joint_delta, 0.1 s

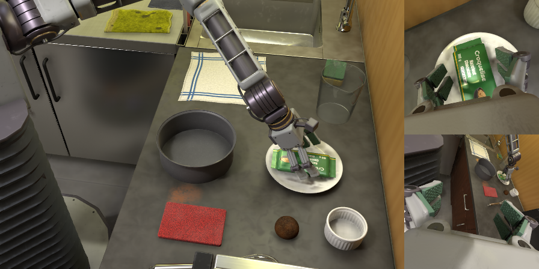R joints 49 40 -30 111 -66 90 -61, 462 -66 282, -25 80 -55, 87 43 24, 112. L joints -41 106 13 88 -114 42 69, 593 707 38, 42 40 -81, 68 -73 -1, 98. Torso joints 319. Camera 1047 56 894, -58 40 -71, 58 82 -1

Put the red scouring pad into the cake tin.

R499500500501500500500500 L550473497520493541476500
